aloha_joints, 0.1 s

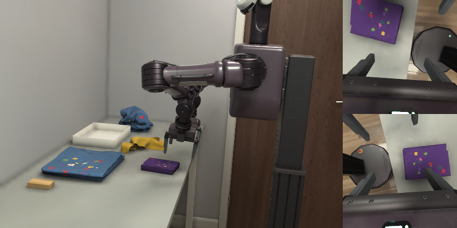R joints 73 71 -99 126 -48 -3 52, 349 -147 126, 4 48 -88, 100 -7 0, 110. L joints 86 17 -109 115 -63 -20 100, 341 -29 116, 12 -19 -98, -99 -11 -10, 110. Torso joints 783. Base. Camera -5 1553 636, 23 -95 -21, -97 -25 5
[1.498, 0.296, -1.894, 2.012, -1.102, -0.349, 1.749, 1.00, 1.270, 1.242, -1.735, 2.197, -0.841, -0.044, 0.900, 1.00, 0.783, 0.000, 0.000, 0.000]

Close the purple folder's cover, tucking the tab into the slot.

done
